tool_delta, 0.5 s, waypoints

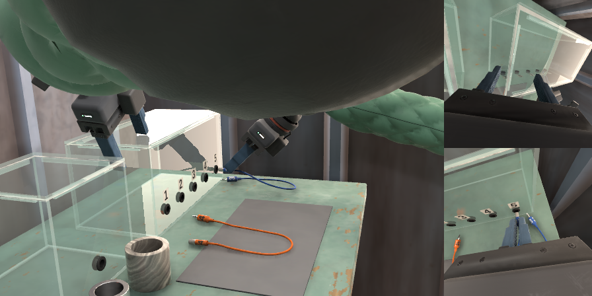R 11 255 870, -66 71 24, 34 0 94, 7. L -150 159 677, 10 86 50, 33 -50 80, 70. Camera 303, -1 25 97, 100 4 0

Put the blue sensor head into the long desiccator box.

R509500510500500500493 L500500503500500500497
